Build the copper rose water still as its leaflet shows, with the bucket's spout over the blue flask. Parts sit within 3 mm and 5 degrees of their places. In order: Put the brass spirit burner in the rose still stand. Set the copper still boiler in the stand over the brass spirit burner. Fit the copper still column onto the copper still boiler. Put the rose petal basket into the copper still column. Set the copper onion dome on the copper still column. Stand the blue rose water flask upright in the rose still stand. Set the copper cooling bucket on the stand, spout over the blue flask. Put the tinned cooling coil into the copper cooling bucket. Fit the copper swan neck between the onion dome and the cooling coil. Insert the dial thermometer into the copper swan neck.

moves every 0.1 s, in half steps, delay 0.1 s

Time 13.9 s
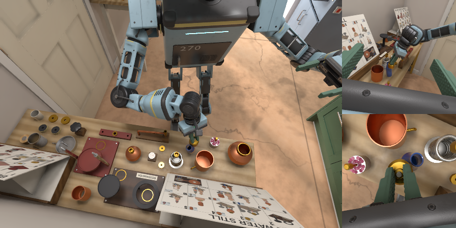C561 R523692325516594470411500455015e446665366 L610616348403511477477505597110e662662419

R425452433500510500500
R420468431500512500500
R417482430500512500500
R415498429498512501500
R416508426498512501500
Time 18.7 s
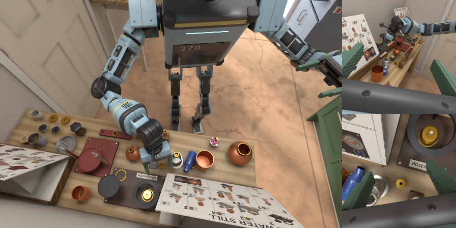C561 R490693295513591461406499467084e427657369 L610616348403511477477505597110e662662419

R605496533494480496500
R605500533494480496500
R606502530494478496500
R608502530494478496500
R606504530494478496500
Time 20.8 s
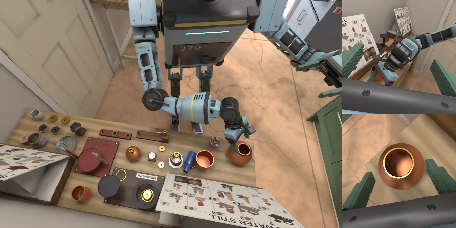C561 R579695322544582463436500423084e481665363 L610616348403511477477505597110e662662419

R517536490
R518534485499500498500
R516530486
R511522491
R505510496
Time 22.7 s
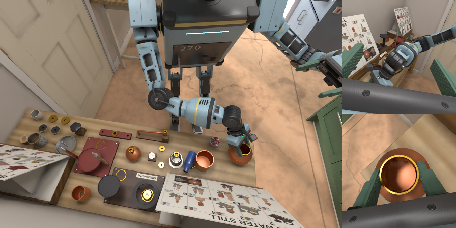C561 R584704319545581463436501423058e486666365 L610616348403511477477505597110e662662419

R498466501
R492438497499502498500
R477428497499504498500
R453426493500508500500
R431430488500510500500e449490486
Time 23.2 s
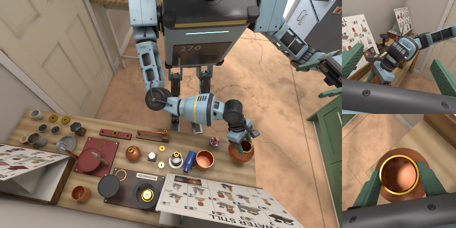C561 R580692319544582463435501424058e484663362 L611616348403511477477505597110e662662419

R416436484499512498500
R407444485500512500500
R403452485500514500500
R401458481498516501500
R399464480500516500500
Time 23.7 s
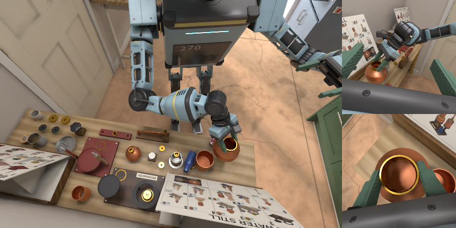C561 R559678315540582458427501432058e468660359 L611616348403511477477505597110e662662419

R397468481500516500500
R395474482500518500500
R394478480500518500500
R393480478500518500500
R394484480500518500500
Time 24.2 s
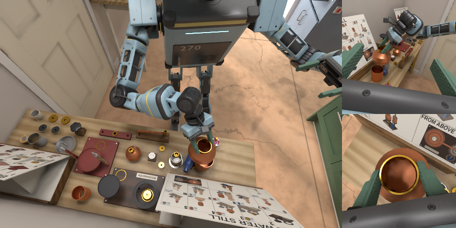C561 R529670310532582452416501445058e448658361 L611616348403511477477505597110e662662419

R394486480498518501500
R394488480498516501500
R394490476500516500500
R395494473500518500500
R397498468500518500500
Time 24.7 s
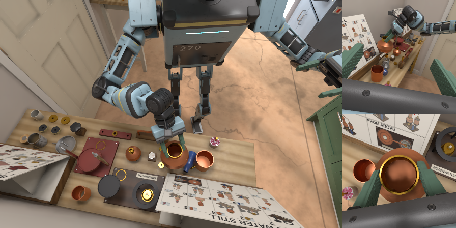C561 R500667304524582448409501459058e429655368 L610616348403511477477505597110e662662419

R401502462500516500500
R409508449498516501500
R418516436498514501500
R440526422500514500500
R463532414500514500500
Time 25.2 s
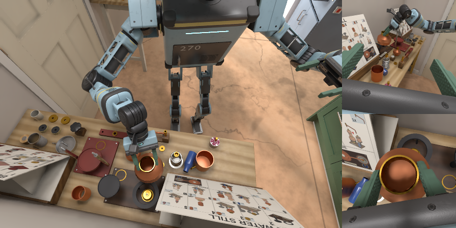C561 R475671290516582445404500473058e418652374 L610616348403511477477505597110e662662419

R485540414501512502500
R497544422501510502500
R503542448498506501500
R502534475
R501520493
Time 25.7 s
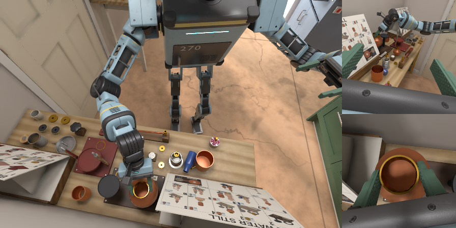C561 R472682271510582444402500482058e428653367 L611617348403511477477505597110e662662419

R504504500500500500500
hold
R503498501
hold
R501502502
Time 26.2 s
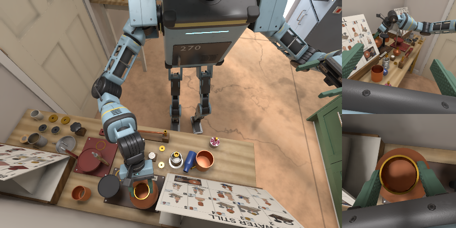C561 R472684270510582444402500482058e429654367 L611616348403511477477505597110e662662419

R503504501499500498500
R503508501
R501510502
R501510502
R500508500
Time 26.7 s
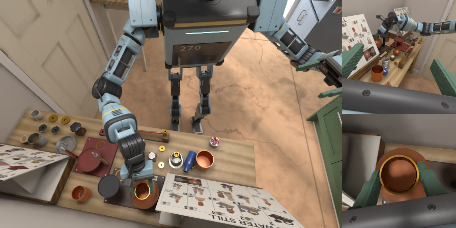C561 R473686270511582443402501482058e429655367 L610616348403511477477505597110e662662419

R500506500
hold
hold
R501500502500500500514
R500500500
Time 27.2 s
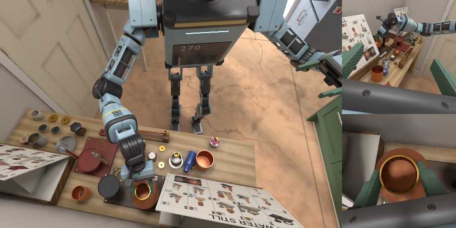C561 R473687270511582443402501482058e429656368 L610616348403511477477505597110e662662419

hold
hold
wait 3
Re492488497
Re483476497
Re480468496
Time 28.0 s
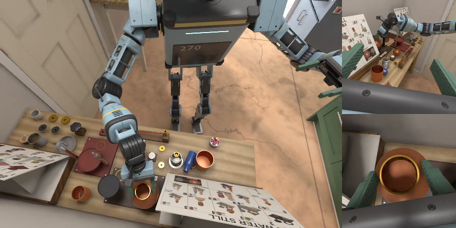C561 R473687270511582443402500482072e429655367 L611616348403511477477505597110e662662419

Re482468495
Re484470494
hold
R500498500
hold
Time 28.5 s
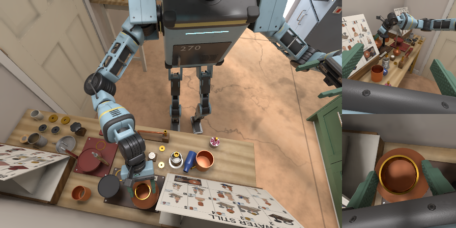C561 R473687270511582443402500482072e425648366 L610617348403511477477505597110e662662419

hold
hold
R498482505
R492466512
R470460516500504500500
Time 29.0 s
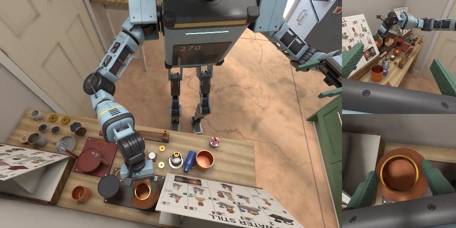C561 R472685271511582443402501482072e424647366 L610616348403511477477505597110e662662419

R447466518500506500512
R417476516500508500500
R397488514500512500500
R389494511500514500500
R389496511500514500500
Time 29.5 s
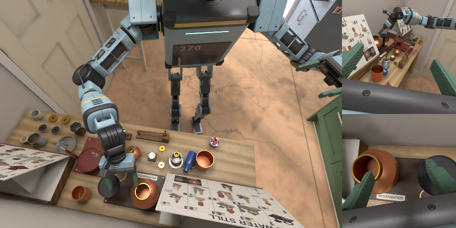C561 R452678275506582443401500490084e414643373 L610616348403511477477505597110e662662419

R389498511500514500500
R388502510500516500500e464480536
R390510509500516500500
R392520510500516500500
R397536510501514502500
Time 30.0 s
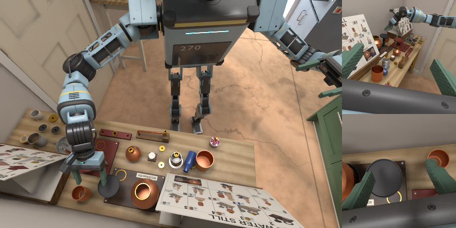C561 R422679278498582442400501504084e403639383 L610616348403511477477505597110e662662419

R405548508501514502500
R426568507500512500500
R447578504500510500500
R470568503501508502500
R487548501
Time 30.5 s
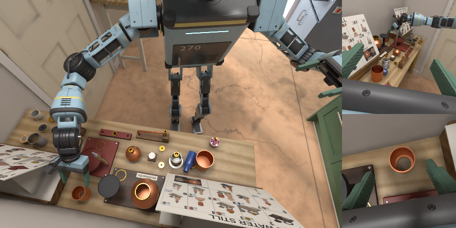C561 R403694280492582443401501514084e401642388 L610616348403511477477505597110e662662419

R498524501500502500500
R501508502
hold
R500500500
R499502498
R500512491
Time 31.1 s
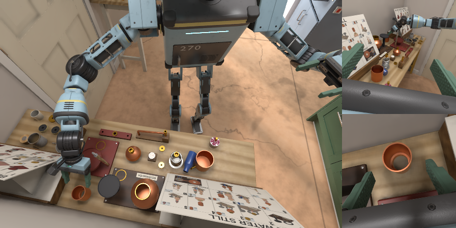C561 R401700280491582444401500516084e402644387 L610616348403511477477505597110e662662419

R503522483
R503534477498500501500
R498540472
R496540473
R497536475
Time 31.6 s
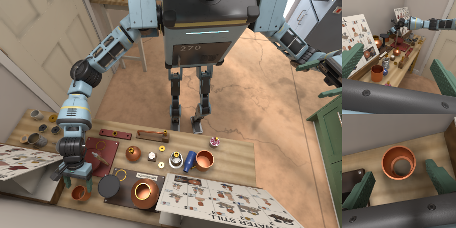C561 R401707275491582443401500516084e408648382 L610616348403511477477505597110e662662419

R498530481
R499520487
R498510495
hold
hold
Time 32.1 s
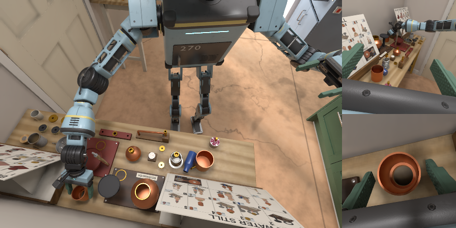C561 R401714271491582443401500516084e414650377 L611616348403511477477505597110e662662419

R502500499500500500460
R500500500500500500460
R500500500500500500460
R500500500500500500460
R500500500500500500490
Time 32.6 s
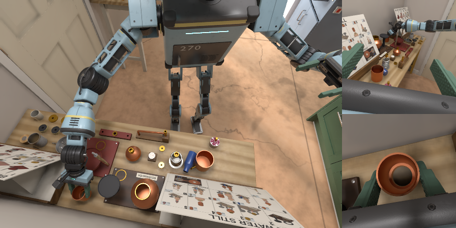C561 R401714270490582443401500516056e414650376 L610616348403511477477505597110e662662419

R500500500500500500490
R500500500500500500490
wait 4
R500482500
R500458500
R502432499500498500500
R506416499
R517402499500496500500
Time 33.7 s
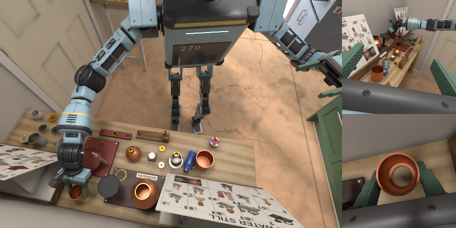C561 R401708271490582443401500516056e411647378 L610616348403511477477505597110e662662419

R530398499500496500500
R548402500499494498500
R564410499500494500500
R581424498502494499500
R594438499502494499500
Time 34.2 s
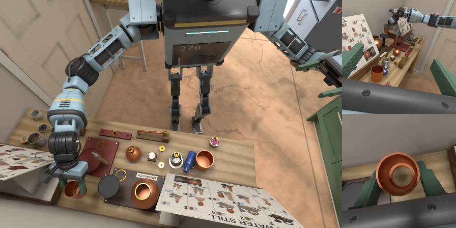C561 R409682271493581442401500512056e407639379 L610616348403511477477505597110e662662419

R603454499500492500500e514488478
R607466497500492500500
R609474498500492500500
R612480499500494500500
R612486499500494500500
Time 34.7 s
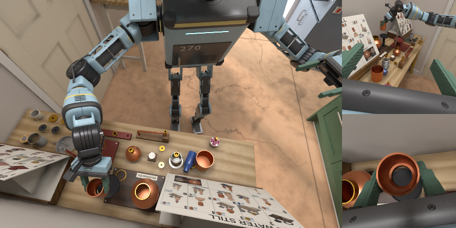C561 R438668270497582443400500505056e412637372 L610616348403511477477505597110e662662419

R612490499500494500500
R609496498499494498500
R598504499500494500500
R568518500
R537526499
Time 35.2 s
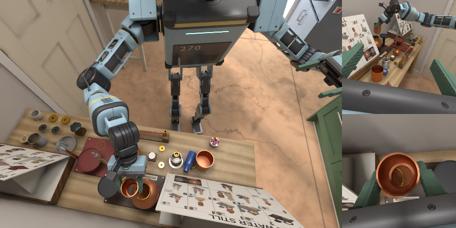C561 R467666270500582442400499500056e424639363 L610616348403511477477505597110e662662419

R511520499
R503508501
hold
hold
hold
R498502501499500498500
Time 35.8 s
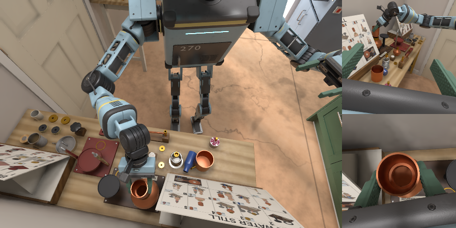C561 R472670270500582442400499499056e426641362 L611616348403511477477505597110e662662419

R498506501
R498510501499500498500
R500510500
R500512500
R500512500
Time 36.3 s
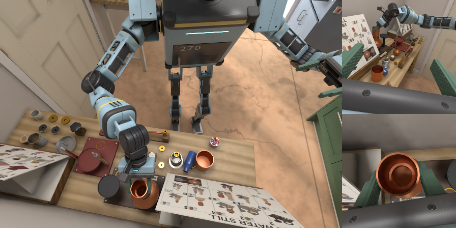C561 R472672270501581442400501499056e426642363 L610616348403511477477505597110e662662419

R500512500
R500510500
R500510500
R500506500
hold
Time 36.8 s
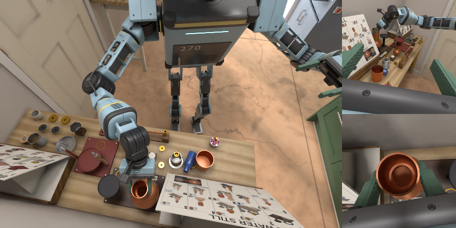C561 R472675270501581442400501499056e426643363 L610616348403511477477505597110e662662419

hold
R500502500500500500516
hold
hold
hold
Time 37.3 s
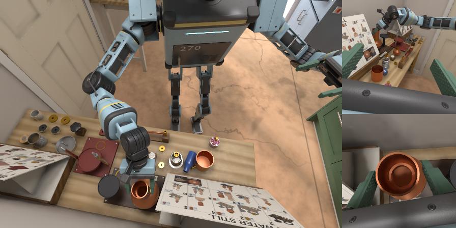C561 R472675270501581442400500499072e426643363 L610616348403511477477505597110e662662419

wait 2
R500482509
R503464521
R512454536500496500500
R526456552500492500468
R550472565502488499500
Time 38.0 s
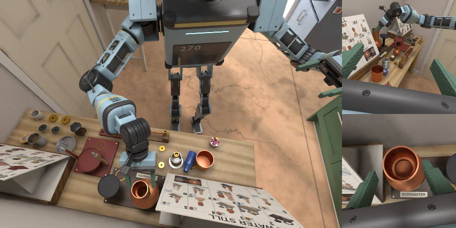C561 R474668276502581442400501497072e423641364 L610616348403511477477505597110e662662419

R569496574503486501500
R581518575503482501500e503510503
R583528572504478500500
R584534567504476500500
R586542564505476502500
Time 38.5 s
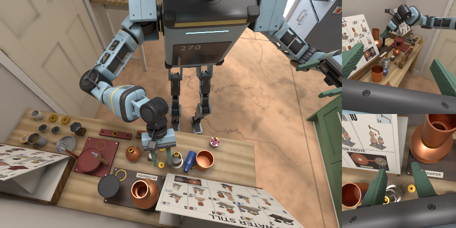C561 R493669296511583445402501481040e423643365 L611616348403511477477505597110e662661419

R587542561503476503500
R587544561503476501500
R585544560503474501500
R585544560504474500500
R587542561504476500500
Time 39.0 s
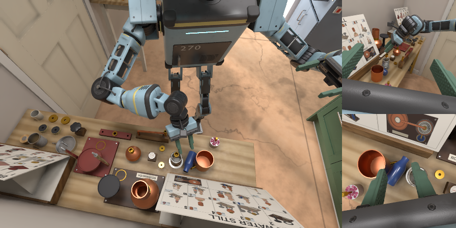C561 R516681312522584451409500459040e432651364 L610616348403511477477505597110e662662419

R587544561503476503500
R585544560502478504500e555524490
R584544558503480501500e556522492
R581542557503482501500
R575538554503484501500
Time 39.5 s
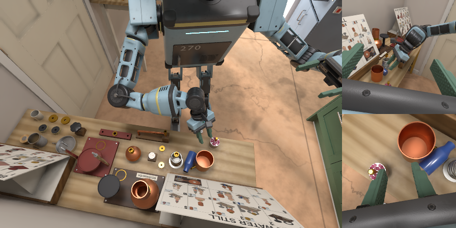C561 R540693329530586459419500441040e446658361 L610616348403511477477505597110e662662419

R559530543503488501500
R539520528500492500500
R520510515
hold
hold
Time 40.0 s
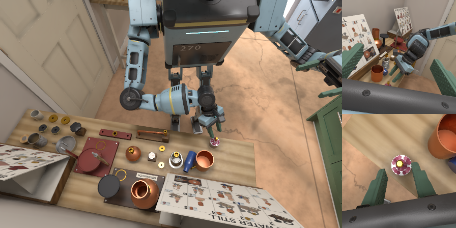C561 R551698337533586462424500435040e457663361 L610616348403511477477505597110e662662419

hold
R504514494
R508530490502500499500
R511538486
R513538485
R512532488
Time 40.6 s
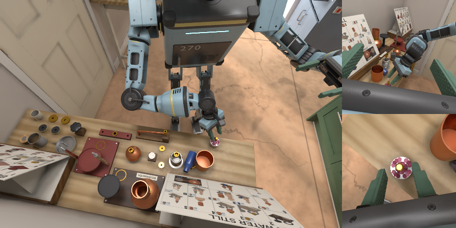C561 R552703336533587463424501435040e458665362 L610616348403511477477505597110e662662419

R507522490
R502510495
hold
hold
R500500500500500500460
hold
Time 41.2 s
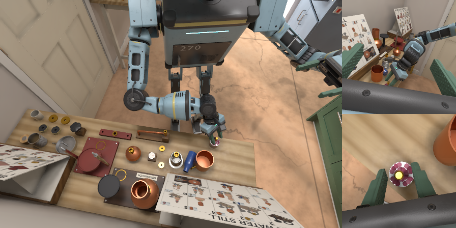C561 R555709333533587462424501435040e460666363 L610616348403511477477505597110e662662419

hold
hold
hold
hold
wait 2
R502480499
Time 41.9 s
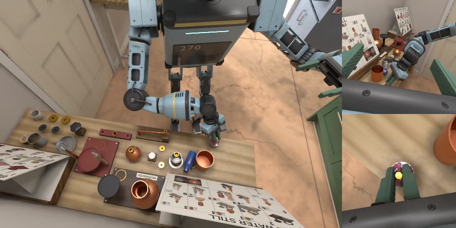C561 R555709333533587463424501435013e460666363 L610616348403511477477505597110e662662419

R500460500
R494440496500502500500
R483430492500504500500
R463422482500506500500
R443422471500510500500
